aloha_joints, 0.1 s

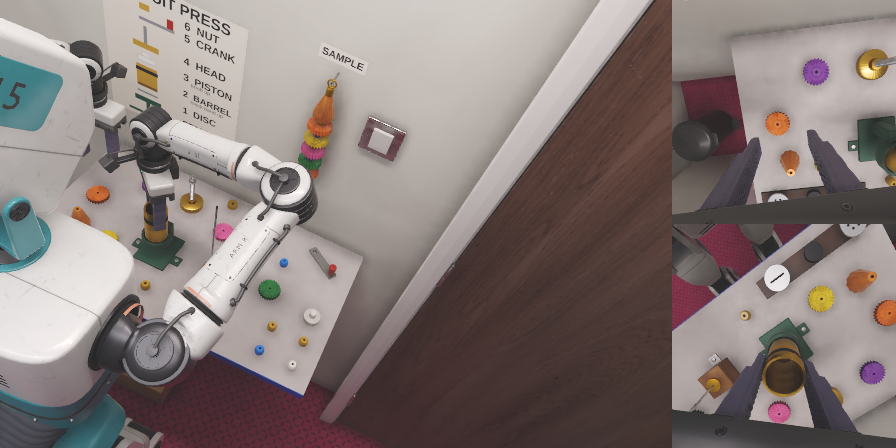R joints 112 15 -104 101 -71 78 -54, 398 -14 148, 1 0 -100, 70 71 0, 50. L joints 116 36 -116 96 111 -79 53, 481 184 148, 0 0 -100, 1 -100 0, 62. Torso joints 377. Base. Camera -226 -420 1091, 65 3 -76, 33 -91 24
[2.033, 0.626, -2.032, 1.671, 1.929, -1.372, 0.932, 0.49, 1.958, 0.262, -1.820, 1.768, -1.232, 1.366, -0.934, 0.39, 0.377, 0.000, 0.000, 0.000]

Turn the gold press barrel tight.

[2.035, 0.626, -2.031, 1.671, 1.930, -1.374, 0.932, 0.49, 2.010, 0.246, -1.874, 1.767, -1.184, 1.321, -0.490, 0.31, 0.376, 0.000, 0.000, 0.000]
